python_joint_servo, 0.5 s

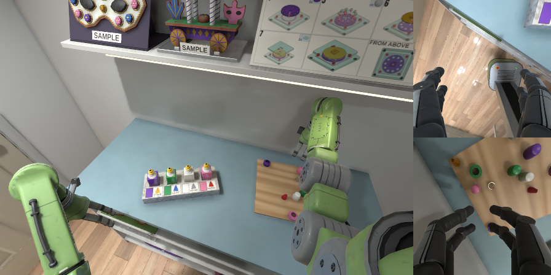R joints 35 40 34 28 135 127 -32, 561 -531 145, 0 1 -100, -67 74 1, 26, tips 19 -21 146, 18 21 147, -18 21 147, -18 -21 146. L joints 23 -37 89 66 73 -163 140, 396 332 166, 0 0 -100, 0 -100 0, 126, tips 18 74 147, 18 -74 147, -18 -74 147, -18 74 147. Torso joints 801. Base. Head -10 45. Camera 114 -15 780, 70 -12 -71, -17 -99 0
right.servo_j([0.611, 0.694, 0.585, 0.491, 2.359, 2.223, -0.564])
right.gripper.move(0.026)
right.move_thumb(0.019, -0.021, 0.146)
right.move_index(0.018, 0.021, 0.147)
right.move_middle(-0.018, 0.021, 0.147)
right.move_ring(-0.018, -0.021, 0.146)
left.servo_j([0.410, -0.640, 1.552, 1.145, 1.279, -2.842, 2.439])
left.gripper.move(0.126)
left.move_thumb(0.018, 0.074, 0.147)
left.move_index(0.018, -0.074, 0.147)
left.move_middle(-0.018, -0.074, 0.147)
left.move_ring(-0.018, 0.074, 0.147)
torso.move(0.801)
base.move(0.000, 0.000, 0.000)
head.move(-0.173, 0.784)

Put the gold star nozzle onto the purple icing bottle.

right.servo_j([0.692, 1.001, 0.315, 0.370, 2.444, 2.076, -0.546])
right.move_thumb(0.019, -0.022, 0.147)
left.servo_j([0.410, -0.639, 1.552, 1.144, 1.279, -2.843, 2.439])
